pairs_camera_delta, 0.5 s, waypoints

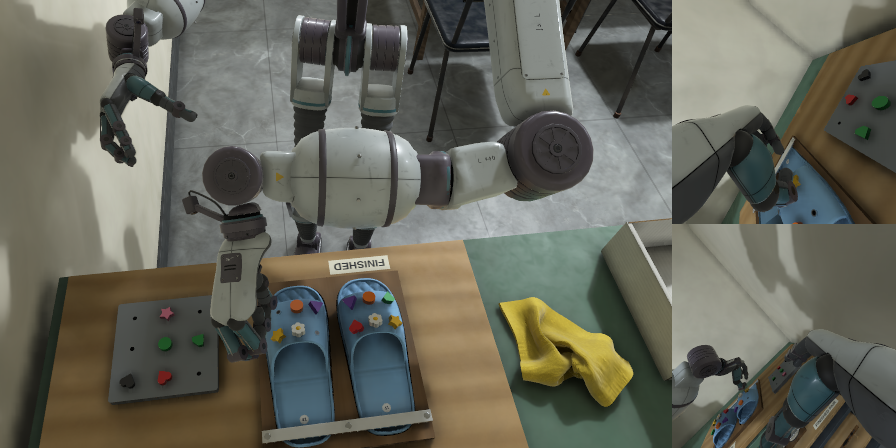R -330 -170 962, 74 66 -11, -61 59 -54, 119, tips 21 -14 152, 30 130 154, 6 130 155. L -110 173 794, 33 71 63, 19 -70 69, 15, tips 25 -32 136, 26 -80 136, 9 -55 93. Base. Camera 875, 4 -56 -83

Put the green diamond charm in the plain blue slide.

R: position x=+1 y=+1 z=+0 rotation rx=+0.1 ry=+0.0 rz=+0.0 thumb thumb_x=+0 thumb_y=+0 thumb_z=+0 index index_x=+0 index_y=+0 index_z=+0 | L: position x=-40 y=-6 z=+4 rotation rx=+8.4 ry=+12.9 rz=+29.0 grip=-4 thumb thumb_x=-1 thumb_y=-3 thumb_z=-2 index index_x=+0 index_y=+0 index_z=+0 middle middle_x=+0 middle_y=+0 middle_z=-1 | base forward=+0 left=+0 turn_left=+0.0
